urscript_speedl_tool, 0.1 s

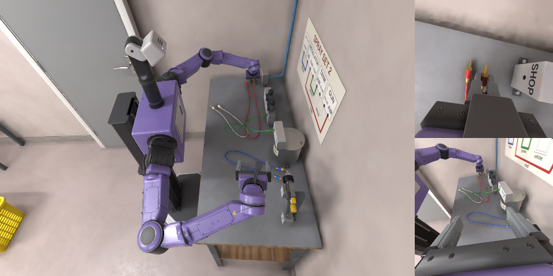R 87 750 451, 15 42 89, 99 -5 -14, 94. L 201 1039 1350, 1 90 43, 100 0 -3, 15. Base. Camera 1080, -10 77 63, 99 12 0

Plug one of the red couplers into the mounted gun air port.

speedl(in_tool([0.000, 0.000, 0.000, 0.00, 0.00, 0.00]), a=5) # right
rq_move(0) # right
speedl(in_tool([-0.174, -0.050, -0.183, -0.20, -0.04, 0.39]), a=5) # left
rq_move(255) # left
set_base([0.000, 0.000, 0.00])
